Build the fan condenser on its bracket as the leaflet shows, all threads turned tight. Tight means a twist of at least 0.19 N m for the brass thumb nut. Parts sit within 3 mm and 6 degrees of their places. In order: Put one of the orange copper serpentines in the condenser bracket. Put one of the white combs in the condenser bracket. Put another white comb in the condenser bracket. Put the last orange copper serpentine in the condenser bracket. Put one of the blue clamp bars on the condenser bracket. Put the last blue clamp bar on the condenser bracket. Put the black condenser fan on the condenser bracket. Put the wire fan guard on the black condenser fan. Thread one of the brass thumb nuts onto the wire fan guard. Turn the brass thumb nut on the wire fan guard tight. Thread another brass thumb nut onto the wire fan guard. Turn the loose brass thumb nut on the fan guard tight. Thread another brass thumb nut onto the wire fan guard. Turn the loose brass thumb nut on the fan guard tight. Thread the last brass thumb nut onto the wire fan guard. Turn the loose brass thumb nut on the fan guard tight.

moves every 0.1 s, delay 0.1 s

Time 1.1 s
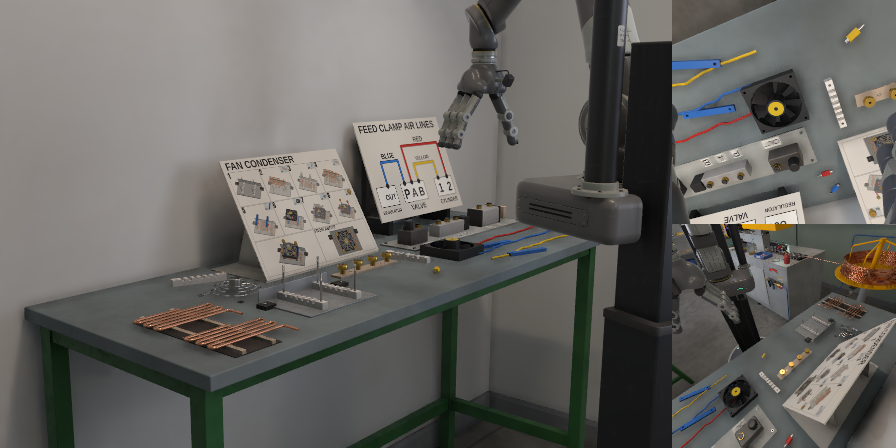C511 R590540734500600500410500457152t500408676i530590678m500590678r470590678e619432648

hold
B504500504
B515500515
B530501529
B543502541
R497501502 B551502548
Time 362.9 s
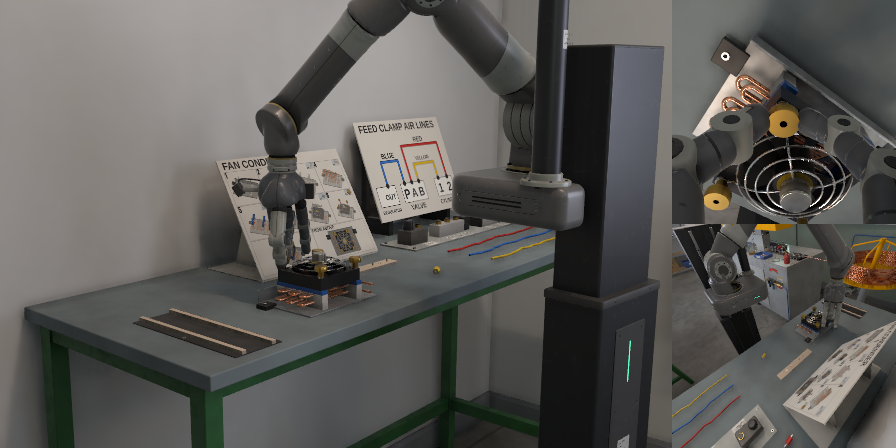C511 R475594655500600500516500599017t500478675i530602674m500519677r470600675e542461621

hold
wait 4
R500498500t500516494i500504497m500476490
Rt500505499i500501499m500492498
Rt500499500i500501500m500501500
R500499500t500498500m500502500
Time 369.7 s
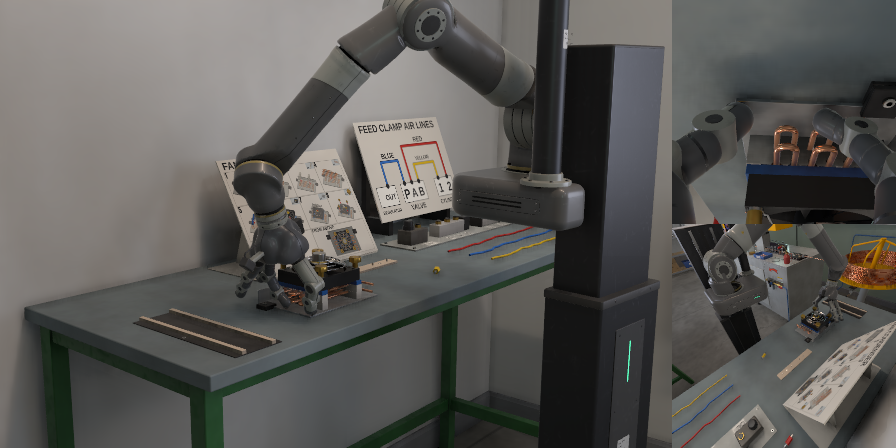C511 R482612631522594526425500566043t500465676i530625657m500532678r470625657e537477609

R502501502
hold
R501502501
Rm500503501
hold
R500501500
R496500496
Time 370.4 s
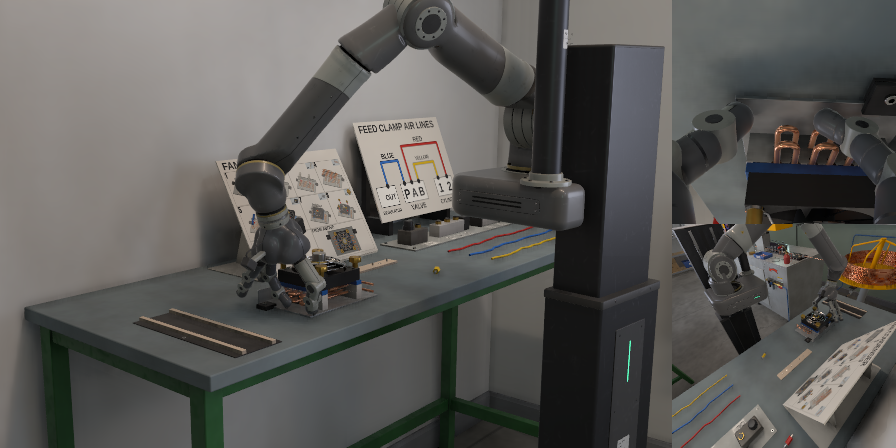C511 R483612632522594526425499566044t500465676i530625657m500533678r470625657e537477609

R492496491
R492486490m500502501
R493474492m500499500
R495465495499500500500m500498499
R496462495498500501500
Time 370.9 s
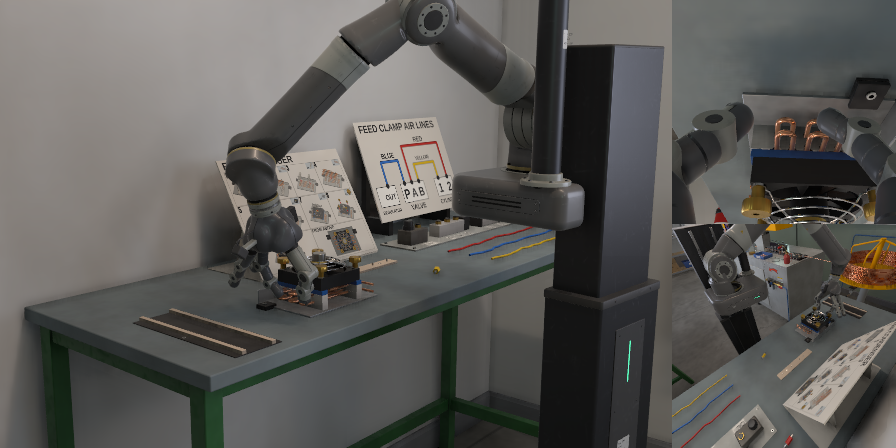C511 R479603628522594525425500566046t500465676i530625657m500535679r470625657e539475609

R496460494497500503500
R495460493495500504500e518474509
R494460494493500506500
R493462493492500506500
R495470494494500505500
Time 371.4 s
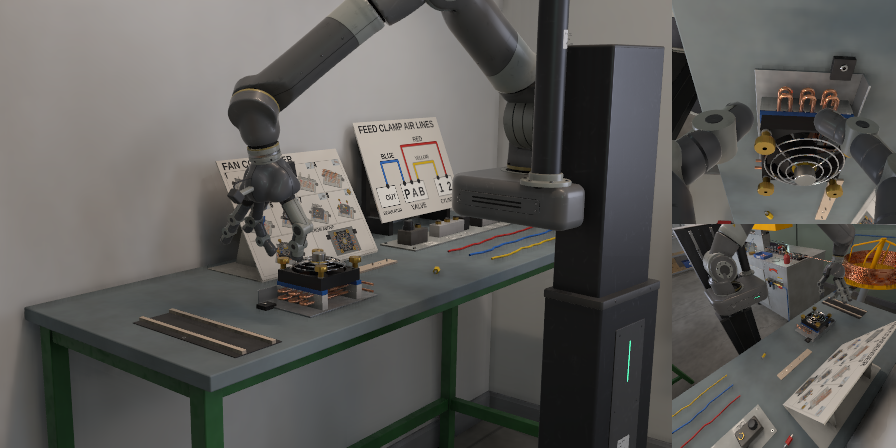C511 R476583624515597518425500566045t500465676i530625657m500533678r470625657e548460615

R496479496496500504500
R498490497497500502500
hold
R500500500
hold
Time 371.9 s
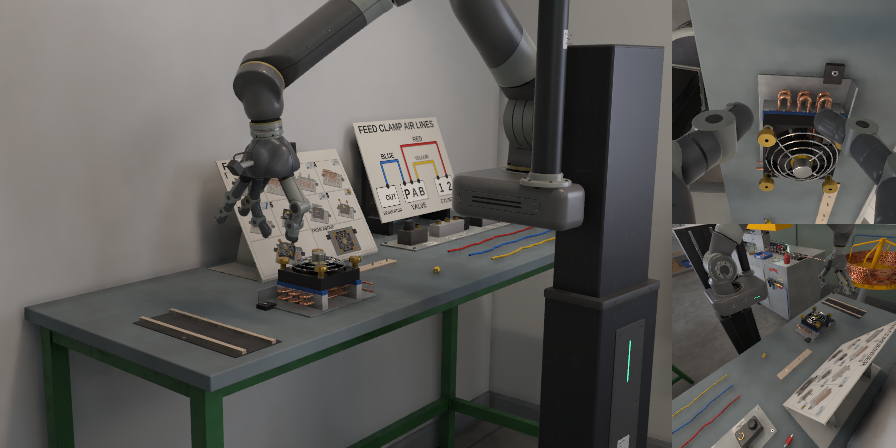C511 R475574622509599510425500566045t500465676i530625657m500533678r470625657e553453620

hold
hold
hold
hold
hold
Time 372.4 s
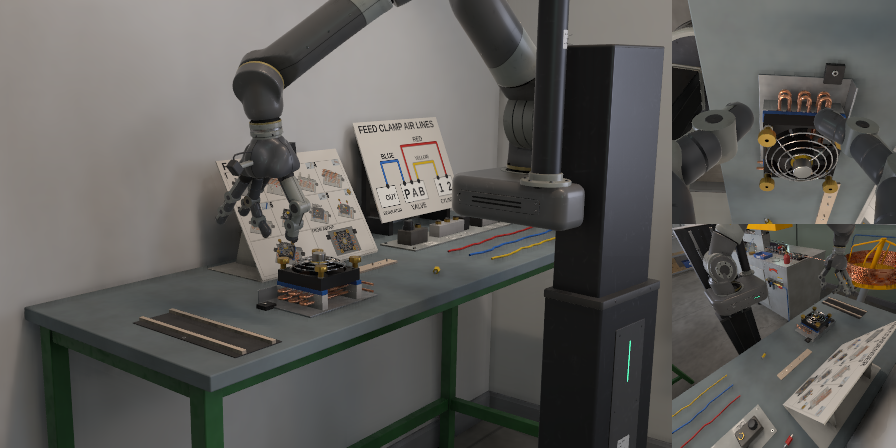C511 R475573622509599510425500566045t500465676i530625657m500533678r470625657e553453620

hold
hold
hold
hold
hold
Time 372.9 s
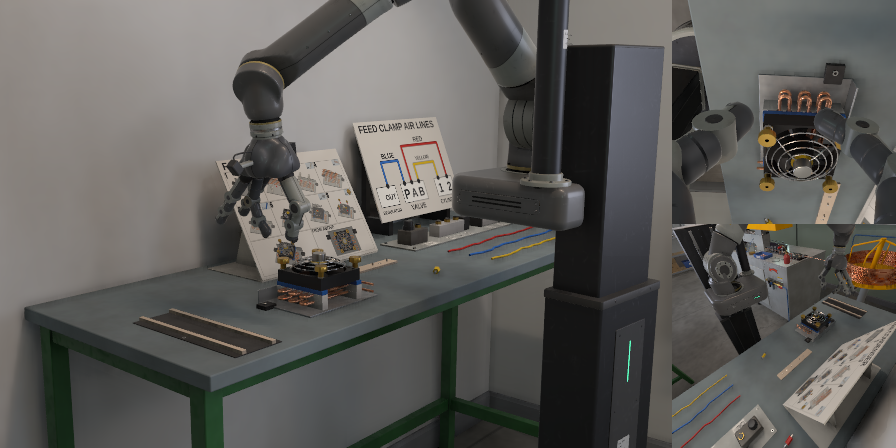C511 R475573622509599510425500566045t500465676i530625657m500533678r470625657e553453620

done
